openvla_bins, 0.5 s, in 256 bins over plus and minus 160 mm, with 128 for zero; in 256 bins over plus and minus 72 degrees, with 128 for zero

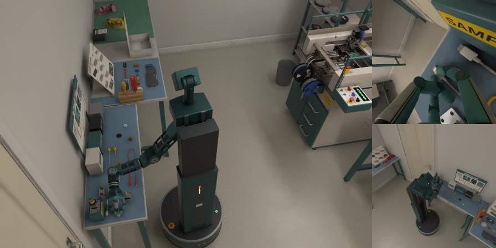R -408 536 1824, 13 98 13, -14 -11 98, 21, tips 0 29 107, 13 7 153, -11 6 151. Base. Camera 2606, -1 -66 -75

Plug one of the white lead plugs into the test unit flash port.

137 122 117 127 122 121 38 128 128 128 128 128 128 130 127 128 128 128 128
